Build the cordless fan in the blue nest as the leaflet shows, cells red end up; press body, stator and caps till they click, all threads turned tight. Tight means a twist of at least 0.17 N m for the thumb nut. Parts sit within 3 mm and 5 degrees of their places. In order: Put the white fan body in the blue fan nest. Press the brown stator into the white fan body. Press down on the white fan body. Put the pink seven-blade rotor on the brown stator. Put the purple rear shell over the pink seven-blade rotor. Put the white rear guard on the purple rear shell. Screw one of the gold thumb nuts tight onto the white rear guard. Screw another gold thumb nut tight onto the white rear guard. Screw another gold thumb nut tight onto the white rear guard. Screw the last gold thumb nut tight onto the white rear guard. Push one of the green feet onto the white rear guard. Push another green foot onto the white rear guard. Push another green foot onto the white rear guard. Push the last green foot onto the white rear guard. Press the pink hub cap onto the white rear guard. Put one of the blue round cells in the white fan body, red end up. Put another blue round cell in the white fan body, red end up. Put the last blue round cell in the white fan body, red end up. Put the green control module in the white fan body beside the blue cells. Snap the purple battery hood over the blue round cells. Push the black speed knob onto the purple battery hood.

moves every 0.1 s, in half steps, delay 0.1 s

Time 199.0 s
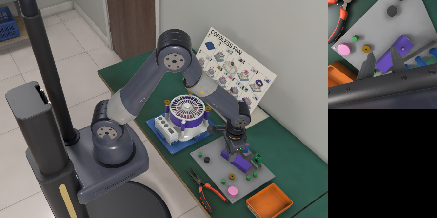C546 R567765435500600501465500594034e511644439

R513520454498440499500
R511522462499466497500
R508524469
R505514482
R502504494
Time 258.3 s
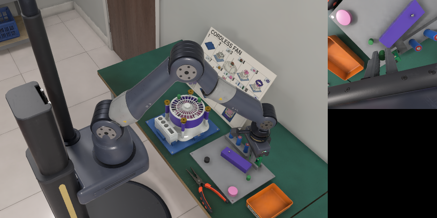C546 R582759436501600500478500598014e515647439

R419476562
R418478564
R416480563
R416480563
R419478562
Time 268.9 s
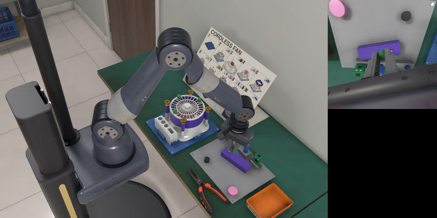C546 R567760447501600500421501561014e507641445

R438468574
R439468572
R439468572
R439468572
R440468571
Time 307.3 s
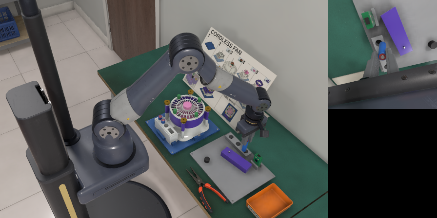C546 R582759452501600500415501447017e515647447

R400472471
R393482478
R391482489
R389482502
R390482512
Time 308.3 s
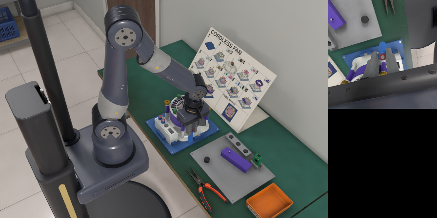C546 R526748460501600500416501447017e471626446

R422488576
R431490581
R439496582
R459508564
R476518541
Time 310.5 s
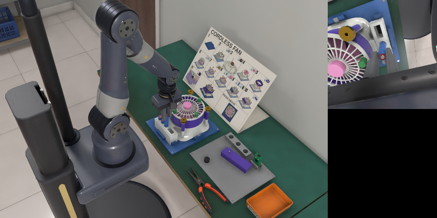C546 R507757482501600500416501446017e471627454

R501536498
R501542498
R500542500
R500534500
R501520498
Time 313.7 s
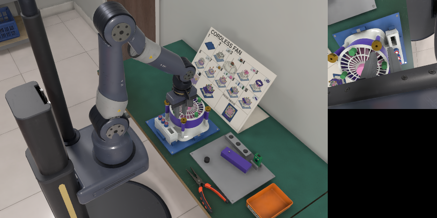C546 R526747473500600501416500446025e474627449

R599516454
R597518453
R596518455499498497500
R599520454
R599520454
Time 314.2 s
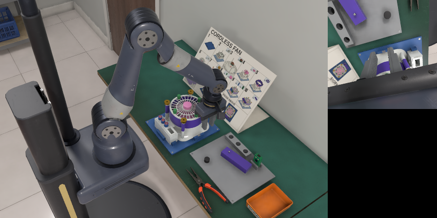C546 R552750461500600501416501445025e495634449

R597520453
R593520456500498500500
R595520457
R596518455
R592518457
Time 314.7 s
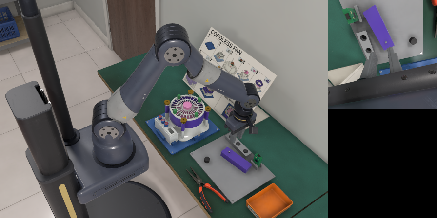C546 R578755449500600501417500444025e514646445

R585520460499498497500
R563520469
R539518480
R520512491
hold
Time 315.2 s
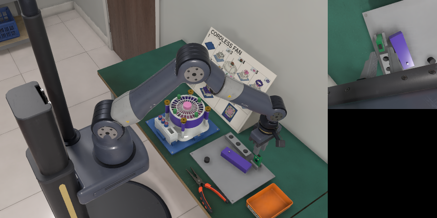C546 R596761441500600500418500443025e525656441

R498498499
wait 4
R497498501
hold
hold
hold
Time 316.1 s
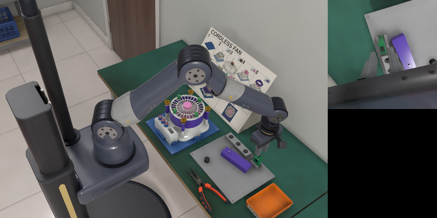C546 R596761441501600500417501444025e525656441

R498516499500504500500
R498536499500508500500
R497540501
R497534501
R498518499
hold
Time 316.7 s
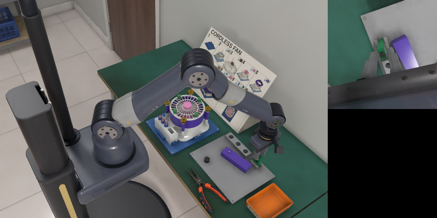C546 R596769441500600500416501446025e528660441

R498498499
R497498501500500500475
hold
hold
hold
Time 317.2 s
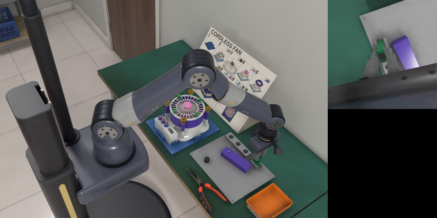C546 R596769441501600500416501446014e528660441

hold
hold
R498476499
R494452501
R477438509
R453436517
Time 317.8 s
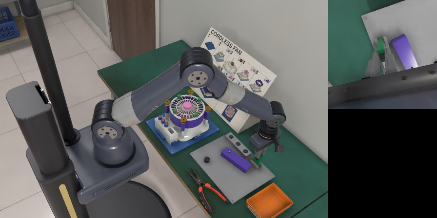C546 R595763441501600500416501447013e524655442

R428442527
R411454535
R401460538
R401462538
R401462538
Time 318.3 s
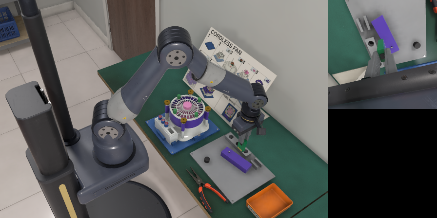C546 R574750450501600500416501447013e503638446

R401464538
R401464538
R404462538
R404464538
R401466538
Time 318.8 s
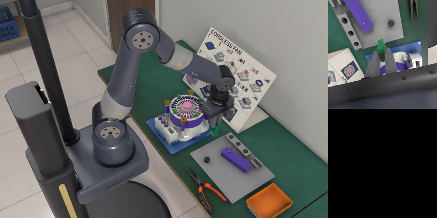C546 R547740460501600500416501446013e479628447

R401472538
R398480539
R398490539
R404504538
R427538529
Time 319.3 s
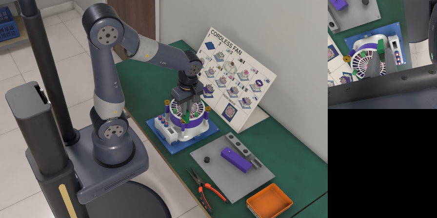C546 R520734471502600500416501446013e457625442

R455566518
R480566509
R493552503
R498528499500500500500
hold
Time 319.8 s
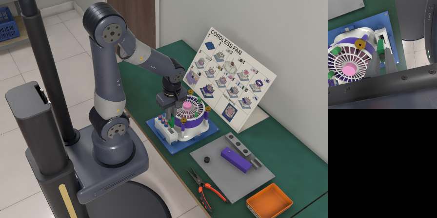C546 R511749475501600500416501446013e465626447

hold
hold
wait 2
R503500499
hold
hold
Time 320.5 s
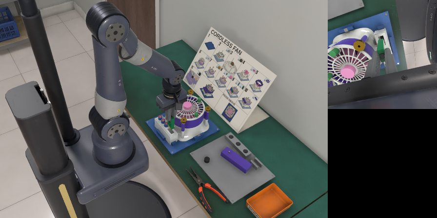C546 R512749475501600500416501446013e465626447

hold
R501514498
R501528498
R500528500501500503500
R500520500
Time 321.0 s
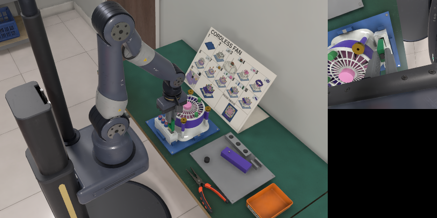C546 R512754475500600500416500446013e469626450

R501516498
R499516497
hold
R500502500
hold
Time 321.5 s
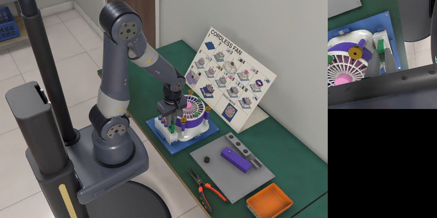C546 R512757475500600501416500446013e473627451

hold
R501514498
R501530498
R500538500
R498538499
R499534497
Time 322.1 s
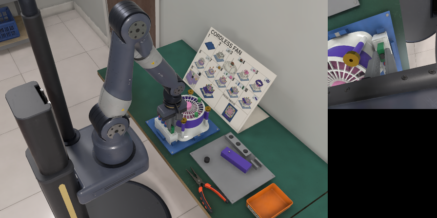C546 R512765475499600501416500446013e481630456

R501526498
R500514500
hold
hold
R501502498500500500510
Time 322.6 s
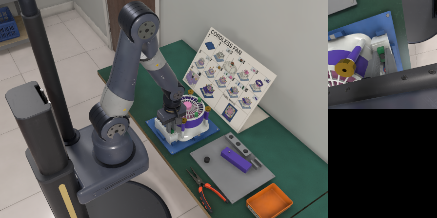C546 R512768475500600501416500446013e485631459

R500500500500500500505
hold
hold
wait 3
R501486498
R501470498
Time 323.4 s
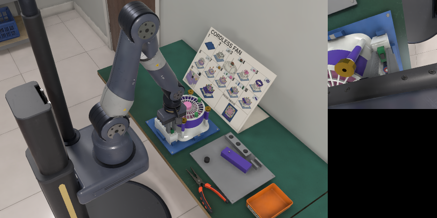C546 R512768475500600500416500446018e483631458

R500450500
R503434499500500500530
R513422494500508500500
R529424488500520500500
R540448483500550500500
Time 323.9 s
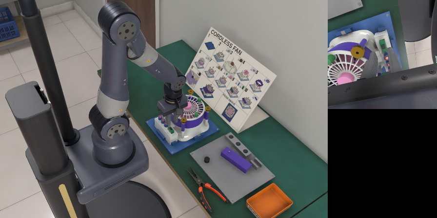C546 R514751474500600501413501450033e467626448

R545480482499582502500
R556498479499596502500
R568504475498598499500
R575510470498598499500
R577516469500598500500
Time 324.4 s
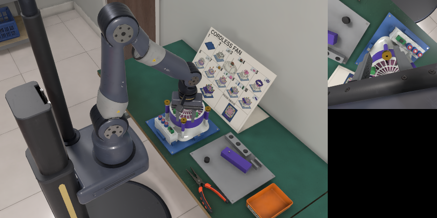C546 R529747468500600500404500526048e476628448

R571520472500598500500
R560524477498596499500
R557528478498596499500
R559532476500598500500
R562536474500598500500
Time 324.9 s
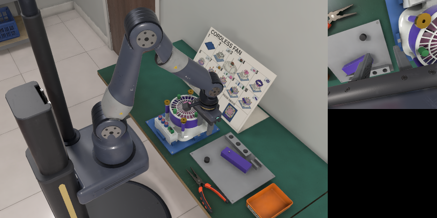C546 R547754461500600500463500593048e493633449

R564536475500598500500
R557532478500598500500
R549528479498594499500
R542526482498586499500
R538524486500570500500
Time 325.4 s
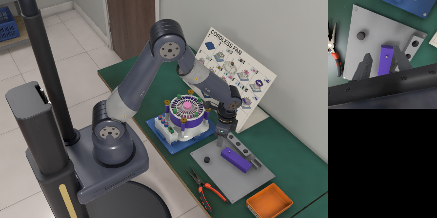C546 R563763455500600500551500586048e508642448

R533526486501540498500
R528528487501514498500
R517518492
hold
hold
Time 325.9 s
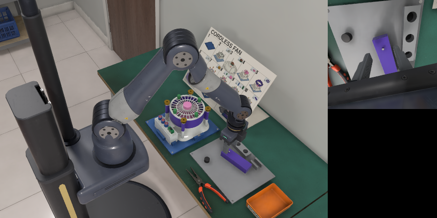C546 R570769452500600501571499570048e515647447

hold
hold
hold
R497498501
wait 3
R498516499
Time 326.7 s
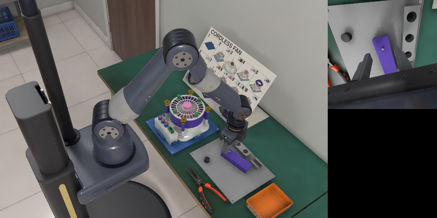C546 R570769452501600501571499570048e514646447

R499532502
R499538502
R500536500
R498532499
R498526499498500499500
